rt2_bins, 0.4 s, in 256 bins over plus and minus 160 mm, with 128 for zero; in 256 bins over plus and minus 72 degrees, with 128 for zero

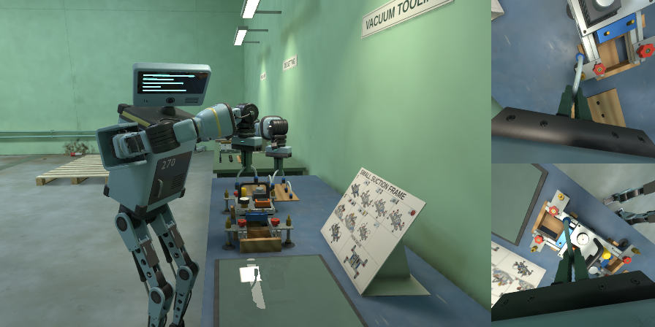R 551 -150 269, 0 0 -100, -97 25 0, 7. L 575 147 193, 2 -1 -100, -99 12 -2, 7. Base. Camera 1034 -1193 529, -41 89 -20, 91 42 -1

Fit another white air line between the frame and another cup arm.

0 127 89 80 128 128 121 255 99 90 127 128 129 109 255 128 128 128
